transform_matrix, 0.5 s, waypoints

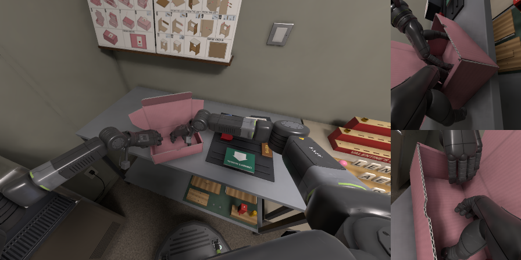R 525 -35 819, 0 0 -100, 57 82 0, 79, tips 15 0 124, 21 94 126, 4 94 125, -13 95 122, -28 95 107. L 535 113 835, 47 5 -88, -10 99 0, 41, tips 15 -19 124, 21 -75 125, 4 -75 125, -13 -75 121, -28 -85 109. Base. Head -12 44. Camera 92 -16 1382, 67 -15 -73, -21 -98 1
right matrix: -0.824 0.567 0.001 0.525 0.567 0.824 -0.002 -0.035 -0.001 -0.001 -1.000 0.819; gripper: 0.079; thumb: 0.015 0.000 0.124; index: 0.021 0.094 0.126; middle: 0.004 0.094 0.125; ring: -0.013 0.095 0.122; little: -0.028 0.095 0.107
left matrix: -0.877 -0.103 0.470 0.535 -0.091 0.995 0.048 0.113 -0.472 -0.001 -0.881 0.835; gripper: 0.041; thumb: 0.015 -0.019 0.124; index: 0.021 -0.075 0.125; middle: 0.004 -0.075 0.125; ring: -0.013 -0.075 0.121; little: -0.028 -0.085 0.109
base: 0.000 0.000 0.000
head: -0.209 0.777

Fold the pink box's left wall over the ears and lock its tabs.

right matrix: -0.949 0.317 -0.007 0.527 0.317 0.949 -0.002 -0.053 0.006 -0.004 -1.000 0.906; gripper: 0.080; thumb: 0.015 -0.001 0.124; middle: 0.004 0.094 0.126
left matrix: -0.877 -0.103 0.470 0.535 -0.091 0.995 0.048 0.113 -0.473 -0.001 -0.881 0.836; little: -0.028 -0.077 0.109
